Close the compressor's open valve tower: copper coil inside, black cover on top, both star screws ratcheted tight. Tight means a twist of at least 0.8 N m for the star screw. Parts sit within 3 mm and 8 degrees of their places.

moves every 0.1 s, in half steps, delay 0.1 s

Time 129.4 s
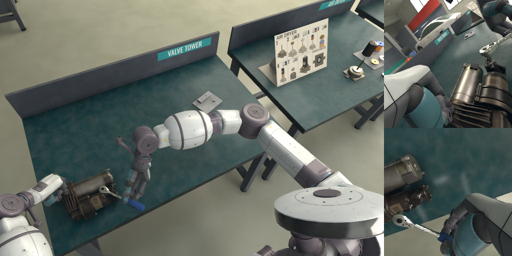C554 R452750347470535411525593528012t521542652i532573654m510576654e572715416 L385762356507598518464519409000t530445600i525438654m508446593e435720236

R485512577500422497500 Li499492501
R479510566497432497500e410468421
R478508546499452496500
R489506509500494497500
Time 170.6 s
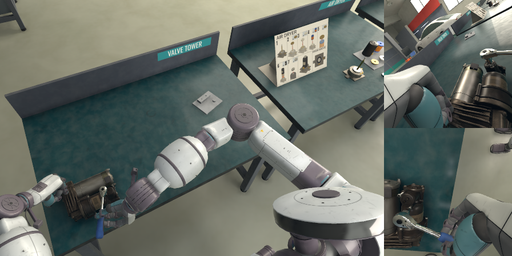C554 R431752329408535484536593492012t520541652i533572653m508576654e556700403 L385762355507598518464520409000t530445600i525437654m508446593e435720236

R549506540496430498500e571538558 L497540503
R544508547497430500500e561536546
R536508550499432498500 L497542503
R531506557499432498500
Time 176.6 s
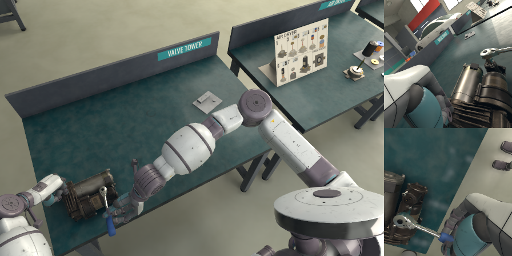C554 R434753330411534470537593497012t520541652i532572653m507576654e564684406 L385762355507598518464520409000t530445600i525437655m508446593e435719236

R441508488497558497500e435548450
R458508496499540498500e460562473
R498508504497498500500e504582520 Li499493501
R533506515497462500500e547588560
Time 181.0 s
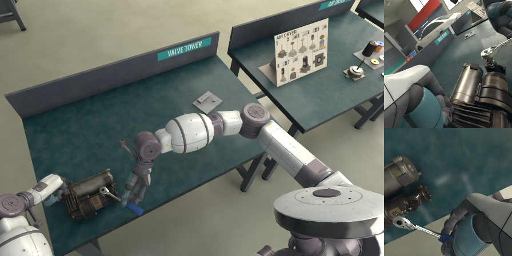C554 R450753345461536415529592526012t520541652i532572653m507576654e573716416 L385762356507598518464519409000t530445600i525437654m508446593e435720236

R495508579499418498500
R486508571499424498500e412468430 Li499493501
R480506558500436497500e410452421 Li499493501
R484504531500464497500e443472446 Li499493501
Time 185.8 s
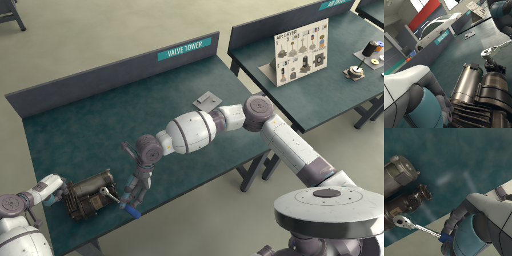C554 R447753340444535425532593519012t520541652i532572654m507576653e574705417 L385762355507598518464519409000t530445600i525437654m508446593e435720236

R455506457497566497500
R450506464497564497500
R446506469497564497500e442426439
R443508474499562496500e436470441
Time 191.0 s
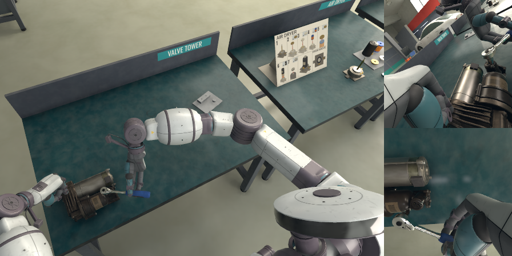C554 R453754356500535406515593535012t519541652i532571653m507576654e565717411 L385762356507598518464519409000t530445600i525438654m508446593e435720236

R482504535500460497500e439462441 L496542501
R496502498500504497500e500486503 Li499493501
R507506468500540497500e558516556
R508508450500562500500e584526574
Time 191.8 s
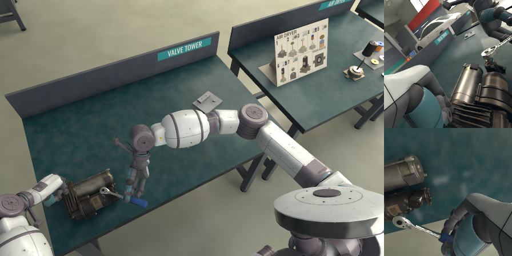C554 R451753346467535413526593527012t519541652i532571653m507576653e571715415 L385762356507598518464519409000t530445600i525437654m508446593e435720236

R465504441497574497500
R460506448497570497500e483440488 Li499493501
R453506456497568497500 Li499493501
R447506461497568497500 Li499493501
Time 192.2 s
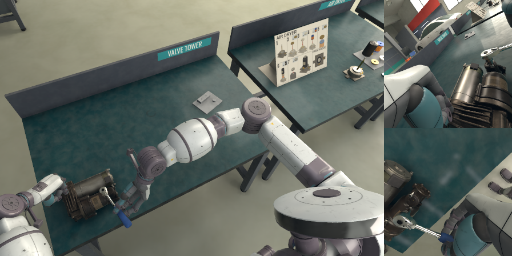C554 R442753335427535442536593510012t519541652i532571653m507576653e572706416 L385762355507598518464519409000t530445600i525437654m508446593e435720236

R442506467497568497500e441438447 Li499493501
R439506473497568497500e431488441
R441508481499564498500e433530444
R444510489499558498500e439538444
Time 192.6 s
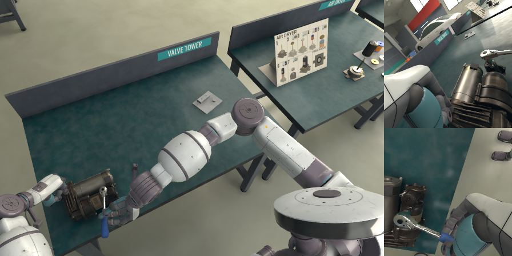C554 R430753329408535484537593491012t520541652i532571653m507576653e560696405 L385762355507598518464520409000t530445600i525437655m508446593e435720236

R470506498497528500500e473544476
R511506507496484498500e519548523
R542504517496452498500 Li499494501
R553504527497436500500
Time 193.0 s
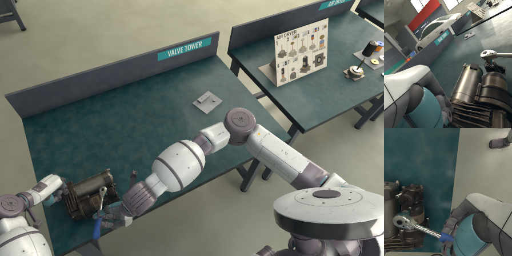C554 R428753329407535491536593489012t520541652i532571653m507576653e554704401 L385762355507598518464520409000t530445600i525437655m508446593e435720236

R555508535497428500500e576534564
R551508543499426498500e566532552
R545506549499428498500e556538540
R536506553496430498500e539542525
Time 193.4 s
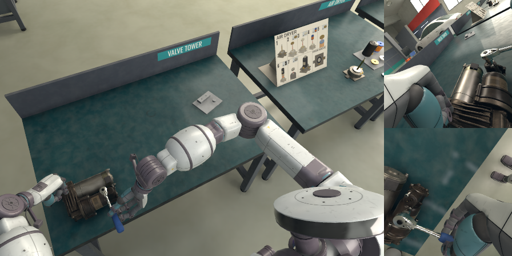C554 R441753334423535447537593508012t519541652i532571653m507576653e568711413 L385762355507598518464520409000t530445600i525437654m508446593e435720236

R531506563496426498500e519542510
R526508569499422498500
R517508574499420498500
R504508574499422498500
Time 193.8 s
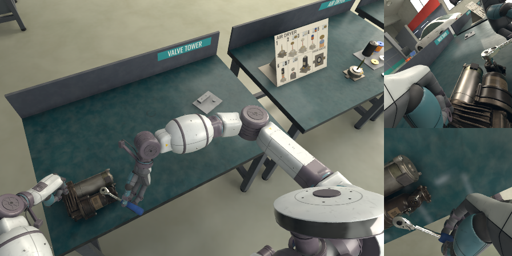C554 R451754345462535414528592526012t519541652i532571653m507576653e573719416 L385762356507598518464519409000t530445600i525437654m508446593e435720236

R494508572499424498500
R488508567499428498500e417458436
R480506558500436497500e414438423
R480502545502452499500e426442429
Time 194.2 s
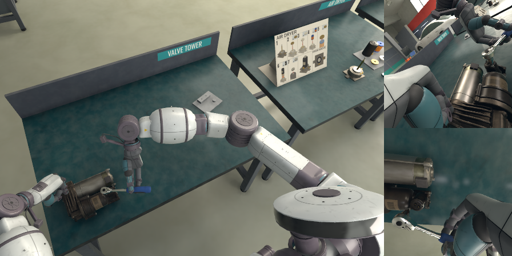C554 R452754359512535407511593536012t519541652i532571653m508576654e560716406 L385762356507598518464519409000t530445600i525438654m508446593e435720236

R487502521502476499500e459468459 Li499493501
Re487490487
hold
R495506504
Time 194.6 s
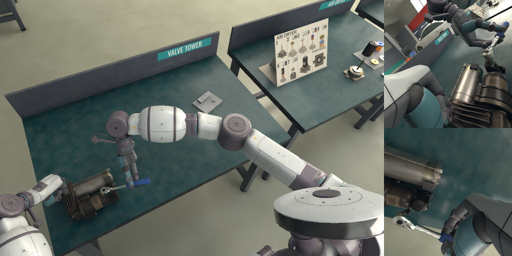C554 R452753363526535410505593538012t520541652i532571653m507576654e550709397 L385762356507598518464520409000t530445600i525437654m508446593e435720236

R497506497500508497500 Li499493501
R503506482500526497500 Li499493501
R508508462499548498500
R508508444499566498500e587502578
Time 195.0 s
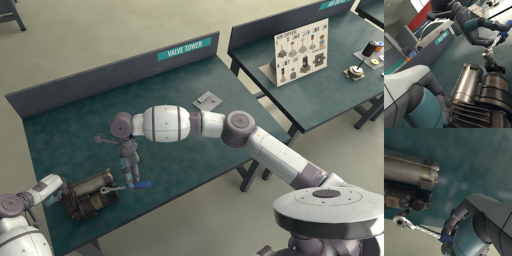C554 R452753360515535408509592537012t519541652i532571653m507576653e554709401 L385762355507598518464520409000t530445600i525437654m508446593e435720236

R501506432499578498500
R489500426499582496500
R479504430497582497500
R467504434497580497500
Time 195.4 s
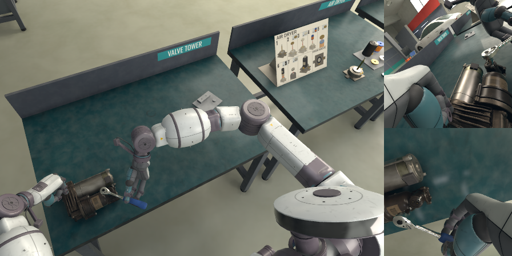C554 R450753345463535414527593526012t520541652i532571653m507576653e571709415 L385762356507598518464519409000t530445600i525437654m508446593e435720236

R462506444497574497500e492432491 Li499493501
R458504452497568497500 Li499493501
R456506459499564498500 Li499493501
R448508465500564497500
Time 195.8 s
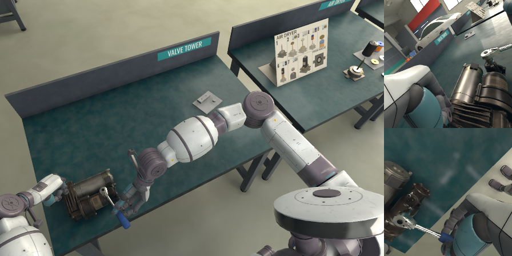C554 R442753334425534444536593508012t520541652i532571653m507576653e571696415 L385762355507598518464520409000t530445600i525437654m508446593e435720236

R445506470499562496500e438440437
R443506477497562497500e436488444 Li499493501
R442508483497560497500e438530450
R444506489499556498500e441546453 Li499494501
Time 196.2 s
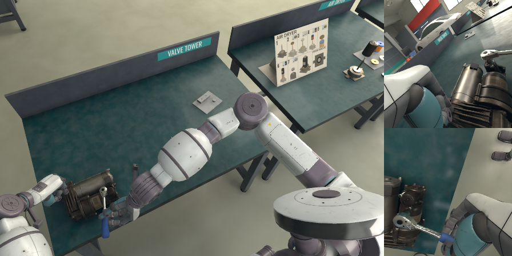C554 R431754329408535483536593491012t519541652i532571653m507576653e560684403 L385762355507598518464520409000t530445600i525437655m508446593e435721236

Re466566481
R505506506497490500500e514584530
R537508516497456500500e552586563
R553506527497438500500 Li499494501
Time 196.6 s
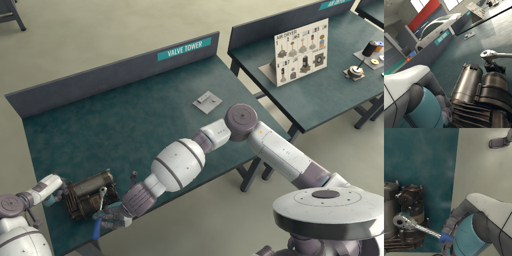C554 R428753329407535492536593488012t520541652i532571653m507576653e553697400 L385762355507598518464520409000t530445600i525437655m508446593e435721236

R553508534497430500500
R550506542497428500500e570538557
R545508549499428498500e558538543
R537506552499430498500e540544527
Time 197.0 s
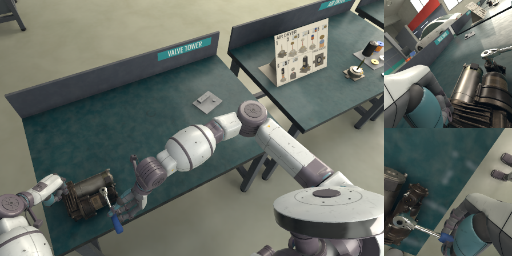C554 R441754334422535448537593507012t519541652i532571653m507576653e568708413 L385762355507598518464520409000t530445600i525437654m508446593e435720236

R531506560497428497500e520548512
R525508568499424498500e499538498
R517508574497420500500e480524485
R507508577499420498500
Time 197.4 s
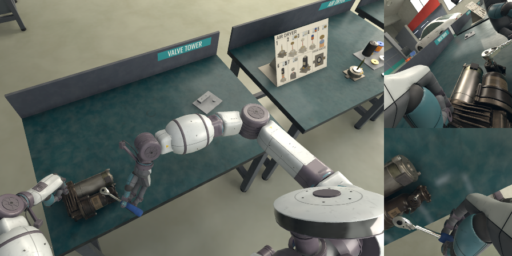C554 R450754344460536416529592525012t519541652i532571653m507576653e573716416 L385762355507598518464519409000t530445600i525437654m508446593e435720236

R495508579499420498500
R486506571499426498500
R480506561499436498500e408490420
R485506533502464499500e443492449
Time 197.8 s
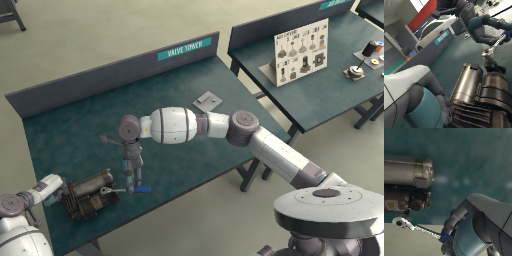C554 R452754359511535407511593536012t519541652i532571653m507576653e560716407 L385762356507598518464519409000t530445600i525437654m508446593e435720236

R498506494500506497500
R506506464502544499500
R506508444500568500500
R498504432499578498500 L497540503
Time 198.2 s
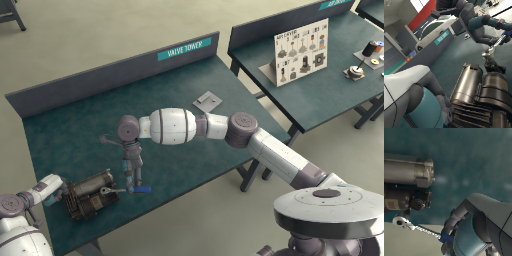C554 R453754356501536407515592535012t519541652i532571653m507576653e560718406 L385762356507598518464520409000t530445600i525438654m508446593e435720236

R487504428497580497500
R476504429497580497500 L497542503
R468504436497578497500
R459506443497576497500e494456499
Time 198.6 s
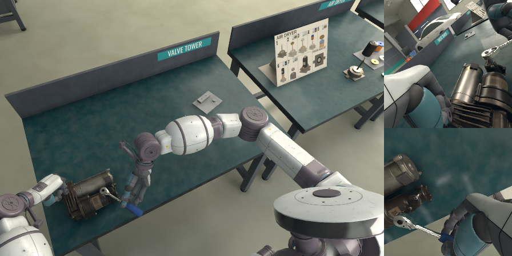C554 R448754341449535422531593521012t519541652i532571653m507576653e573720416 L385762355507598518464519409000t530445600i525437654m508446593e435720236

R454506450497572497500
R446506456497572497500 L496542501i499493501
R442506464497570497500 Li499493501
R438508471499570498500e430488443
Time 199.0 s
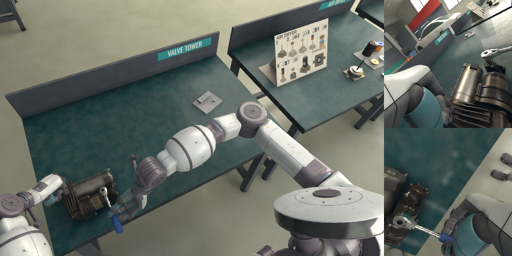C554 R438754332416535458538593502012t519541652i532571653m507576653e568710413 L385762355507598518464519409000t530445600i525437654m508446593e435720236

R437508479499568498500e428524437
R440508487496562498500e432518436 Li499494501
R454506494497546500500
R473506502499524498500 Li499494501
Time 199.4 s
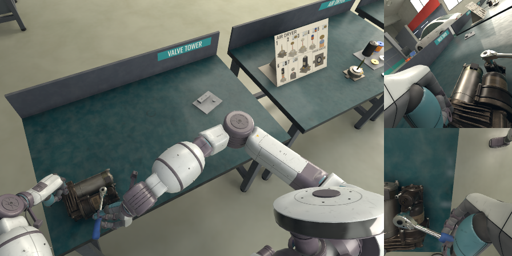C554 R426753329406534500534593485012t519541652i532571653m507576653e553709400 L385762355507598518464520409000t530445600i525437654m508446593e435720236

hold
hold
hold
R516508507497478500500 Li499494501
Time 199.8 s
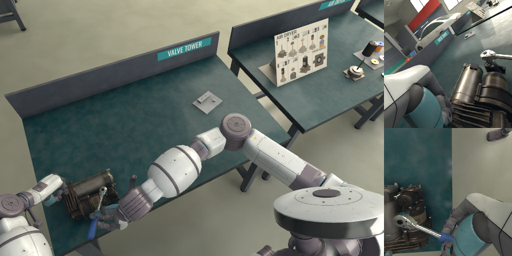C554 R424753329406535506533593483012t519541652i532571653m507576653e550708397 L385762355507598518464520409000t530445600i525437654m508446593e435720236

R536508512497458500500e552512553
R549506522497442500500e570506567
R553508529499432498500e574514566
R552506538497428497500e571518558 Li499494501
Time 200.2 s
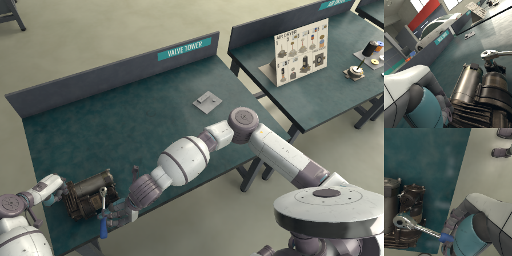C554 R433753330409534476537593494012t519541652i532571653m507576653e559709405 L385762355507598518464520409000t530445600i525437654m508446593e435720236

R548506546497428497500e562528547
R543506553499428498500
R537508558499426498500
R529508564499424498500
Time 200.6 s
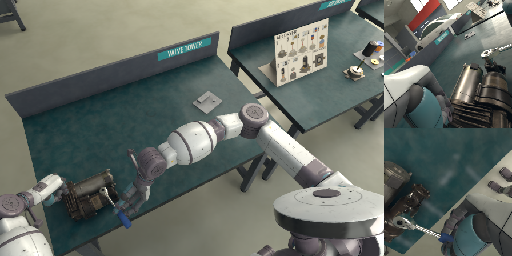C554 R445754337434536434535592514012t519541652i532571653m507576653e571715415 L385762355507598518464520409000t530445600i525437654m508446593e435721236

R520508569499424498500
R512508575499420498500
R501508580499416498500
R491508574499422498500e421472441
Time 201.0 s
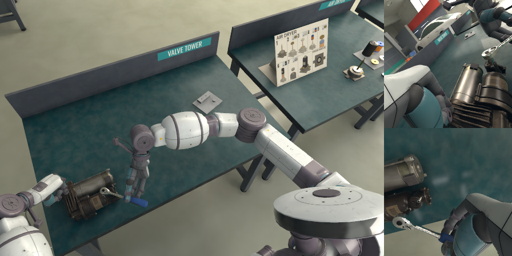C554 R452754351480536409522592531012t519541652i532571653m507576653e570720414 L385762356507598518464519409000t530445600i525437654m508446593e435720236

R484506560499436498500t512542481i498482492e418460435
R487504534500464497500
R495504504500498497500
R502508480502526499500
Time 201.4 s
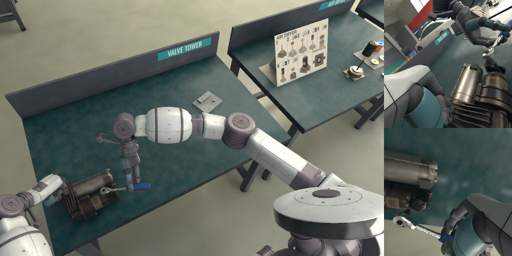C554 R452754360515535407510593536012t520541652i532571653m507576653e556715403 L385762355507598518464520409000t530445600i525437655m508446593e435720236

R502506465500544497500
R500506456500552497500
R495506450500556497500
R491506451499556498500
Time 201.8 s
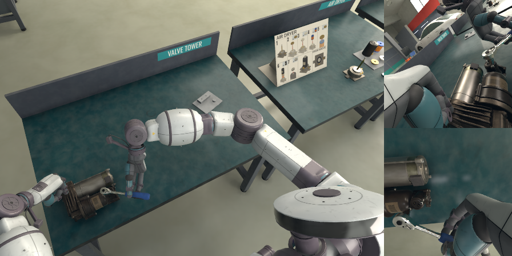C554 R452754352485535408520592532012t519541652i532571653m508576653e566717411 L385762356507598518464520409000t530445600i525437654m508446593e435720236

R485504453497556497500
R480506454497556497500
R476504455497556497500e509472508
R470504457497556497500
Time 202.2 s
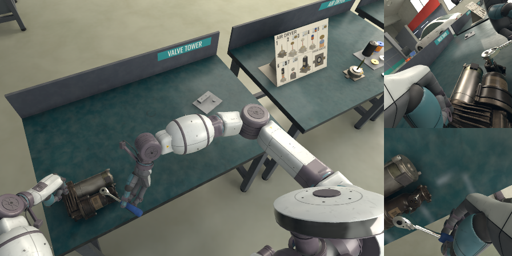C554 R448754341449535421531593521012t520541652i532571653m508576653e573717417 L385762355507598518464520409000t530445600i525437654m508446593e435720236

R464506459497556497500
R462506464497554497500
R458506467497554497500
R453504471497556497500
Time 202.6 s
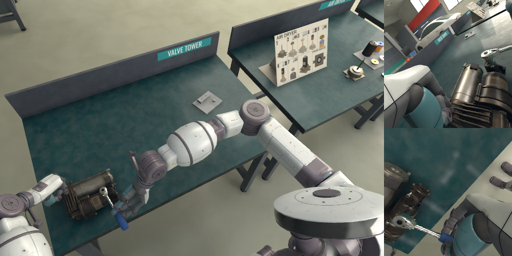C554 R441754334422534447536593506012t520541652i532571653m507576653e571709415 L385762355507598518464520409000t530445600i525437654m508446593e435720236

R450506474499556496500
R448508478499556496500e441486450
R448508483499556498500e441502447
R453510490499550498500
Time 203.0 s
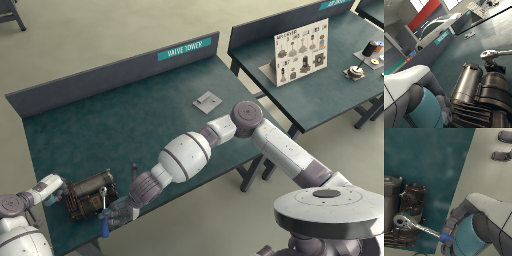C554 R431754329408535482537593492012t520541652i532571653m507576653e560700406 L385762355507598518464520409000t530445600i525437654m508446593e435720236

R461506496499538498500e456502456
R472506500496526498500e474518475
hold
hold
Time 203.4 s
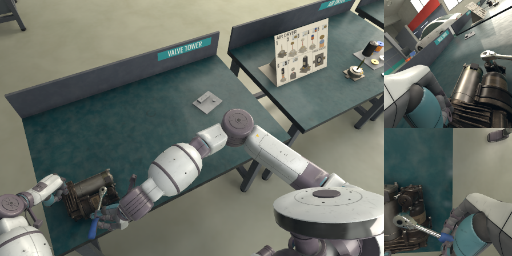C554 R424754329406535506533593483012t520541652i532571653m507576653e551701397 L385762355507598518464520409000t530445600i525437654m508446593e435720236

hold
hold
R495508504
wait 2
R512508505499482498500
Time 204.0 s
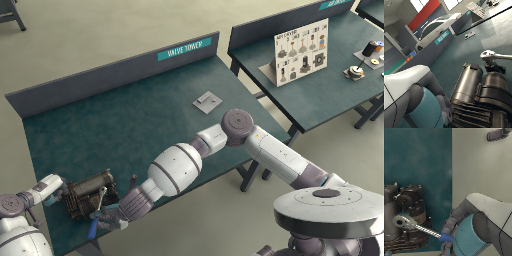C554 R424754329406534505533593483012t520541652i532571653m507576653e550702397 L385762355507598518464520409000t530445600i525437654m508446593e435720236

R530508512499462498500
R545504520496446498500
R551506528496436498500
R552506535497430500500
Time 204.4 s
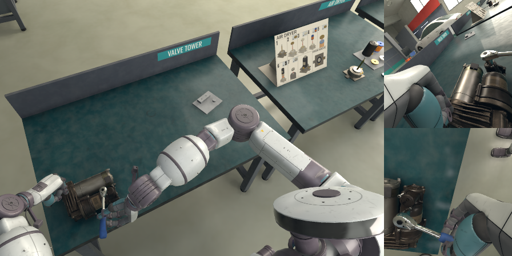C554 R432754330409535478537593494012t520541652i532571653m508576653e558705405 L385762355507598518464520409000t530445600i525437654m508446593e435720236

R548508543499428498500
R542508548499430498500e547560532
R531508547499438498500e532560517
R521506542497448497500e516542507
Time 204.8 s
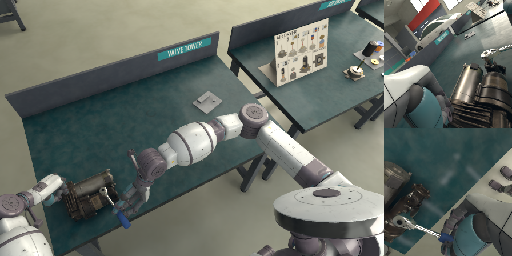C554 R444754336432535436535593513012t520541652i532571653m508576653e571715415 L385762356507598518464520409000t530445600i525437654m508446593e435720236

R506506521497476497500e504516502
R491508495499508498500e500498500
R477506475499534498500e492482496
R468504467497548497500t511542480m500477488
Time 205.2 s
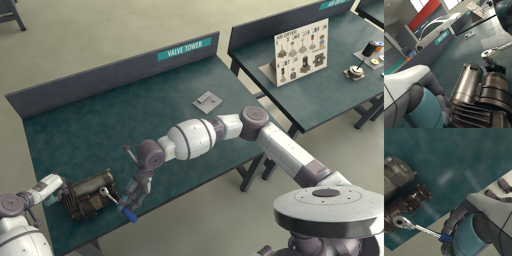C554 R446754338438534429533593516012t520541652i532571653m508576653e573720416 L385762356507598518464519409000t530445600i525437654m508446593e435720236

R461506465497554497500
R456506469500556497500
R453508471500556497500m495480490
R448506478497556497500
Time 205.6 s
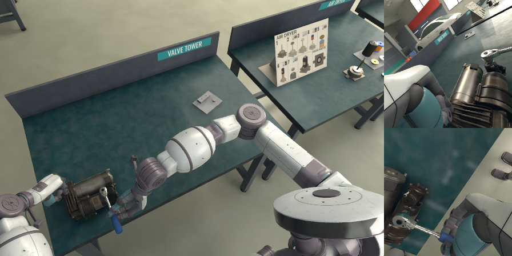C554 R438754332416535458537593502012t520541652i532572653m513575653e568713413 L385762355507598518464519409000t530445600i525437654m508446593e435720236

R446506482497556497500e440486449
R446506485499554498500m498478488
R453508490499546498500
R461506496497536500500
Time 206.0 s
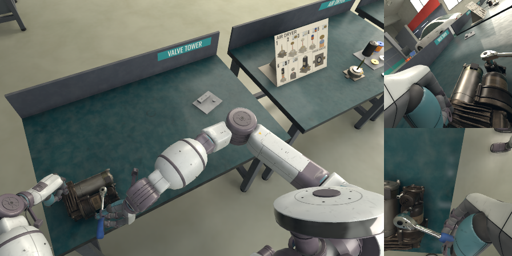C554 R428754329406534494535593488012t519542652i532572653m508576653e556708403 L385762356507598518464519409000t530445600i525437654m508446593e435720236

R474506500496522498500
hold
R490506503
hold
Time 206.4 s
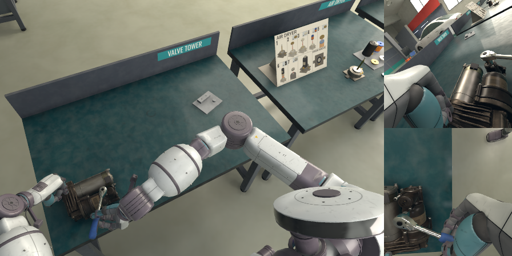C554 R425753329406535506534593483012t519542652i532572653m508576653e550706397 L385762356507598518464519409000t530445600i525437654m508446593e435720236

hold
R515508506497476500500
R539508512497450500500e558514558
R552506522497436500500e571510568
R551508528499432498500t513542480m499478489e572522563
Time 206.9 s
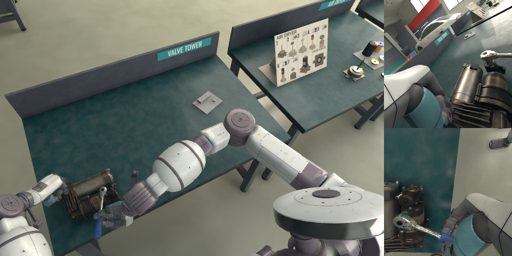C554 R429754329407535490536593489012t519542652i532571653m508576653e556707403 L385762355507598518464520409000t530445600i525437654m508446593e435720236

R549508535497430497500e568540555
R545506543497430497500
R539508548497434500500
R519506533497460500500
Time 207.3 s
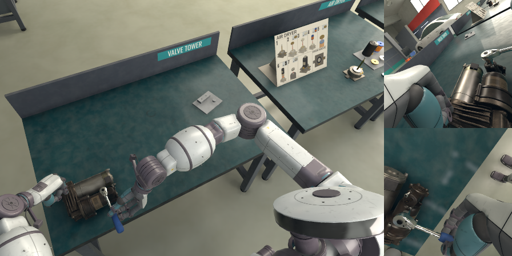C554 R441754334423535447537592508012t520542652i532572653m511576653e569713414 L385762355507598518464520409000t530445600i525437654m508446593e435720236

R498504507497494497500
R477504485497524497500
R467506473499542498500
R460506470499550498500
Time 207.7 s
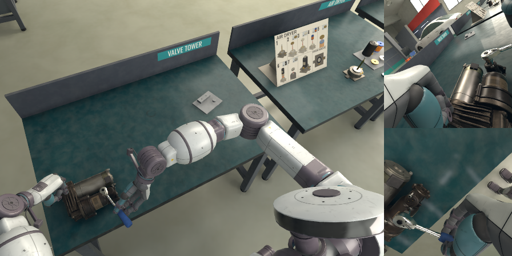C554 R443754335428534439536593510012t520542652i532572653m511576653e571715415 L385762356507598518464520409000t530445600i525437654m508446593e435720236

R454506473499552498500
R450506477497552497500
R448506481497552497500 Li499493501
R453508487499546498500t513542479e449468454
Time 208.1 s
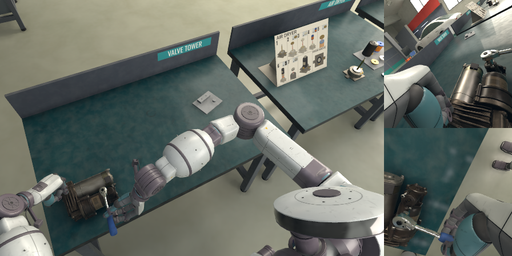C554 R435754331411534469537593496012t520542652i532572653m511576653e563707409 L385762356507598518464519409000t530445600i525437654m508446593e435720236

R460508492499536498500e461476462
R472508497499522498500
R483508501
hold
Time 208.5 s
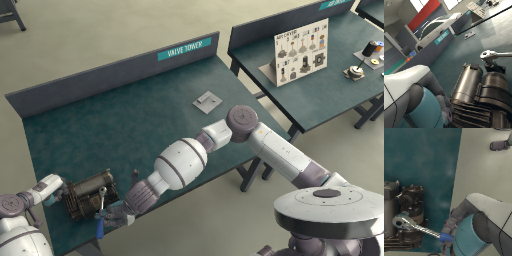C554 R428754329406535493535593488012t520542652i532572653m511576653e555702402 L385762355507598518464519409000t530445600i525437654m508446593e435720236

hold
hold
R505508509497484500500
R520508515497466500500
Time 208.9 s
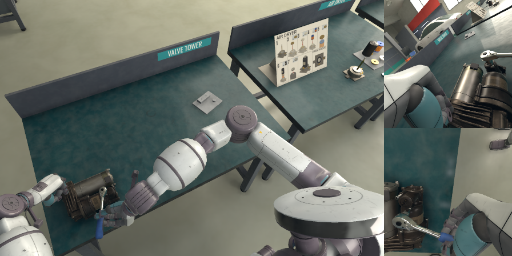C554 R429754329407535493536593488012t521542652i532572653m511576653e555702401 L385762355507598518464519409000t530445600i525437654m508446593e435720236

R529508520497458500500
R524508519497462500500
R511504514496476498500
R501506507497490497500
